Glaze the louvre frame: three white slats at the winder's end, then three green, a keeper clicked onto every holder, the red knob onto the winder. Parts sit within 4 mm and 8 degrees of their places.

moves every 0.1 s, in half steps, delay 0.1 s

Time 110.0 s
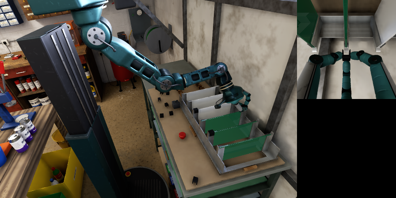C535 R602651426565575513520467592016t500481652i516509652m489506649e503601424

R501512502495500510500i494494497
R501516502i494494497
R500518500i494494496
R499520498i494494496
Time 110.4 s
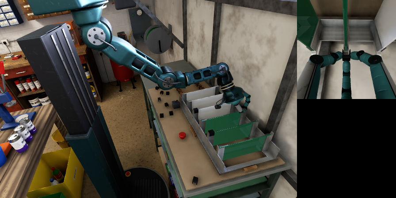C535 R602655426561578511522470593016t500481652i516509652m489506649e506599424

R500520500i494494496
R498520501i494494497
R497520499i494494497
R496522499t500507497i494493497m505498497
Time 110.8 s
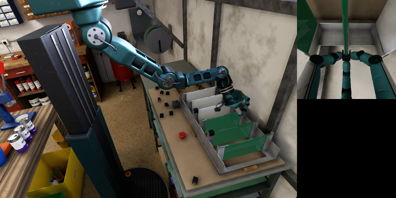C535 R602658426561578511522470593016t500482652i515509651m489506649e506598424

R496528499i493493496m506497496
R496534499t501508496i492492495m508496495
R494536500i491492495m509495495
R493538498t500509496i489494495m507496497
